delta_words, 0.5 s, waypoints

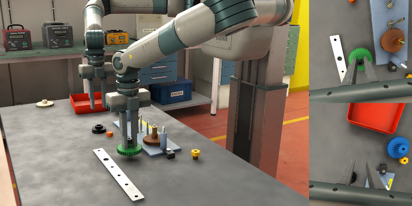R -224 412 1261, 0 100 0, 89 0 46, 36. L -77 436 951, 0 100 0, 89 0 46, 21. Base. Camera 1286, 0 30 95, 100 0 0

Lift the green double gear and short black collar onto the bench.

R right 0 tipaway 0 L left 2 down 10 near 2 tipaway 0 close 21 B500500500
